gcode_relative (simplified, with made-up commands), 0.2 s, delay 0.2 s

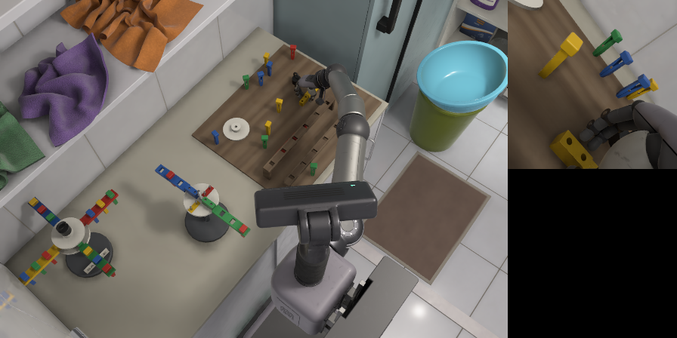R 485 -592 813, -1 1 -100, 100 6 -1, 26, tips 13 20 104, 20 59 105, 6 59 105, -8 34 56. Base. Camera -106 313 2282, 33 -34 -88, -77 -64 -4

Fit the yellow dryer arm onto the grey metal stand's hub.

G91 G1 X0.0 Y0.0 Z0.0 A0.0 B0.0 C0.0 S12.8
M100 (thumb) 0.1 1.7 0.0
M100 (index) 0.0 -3.7 0.0
M100 (middle) 0.0 -4.4 0.1
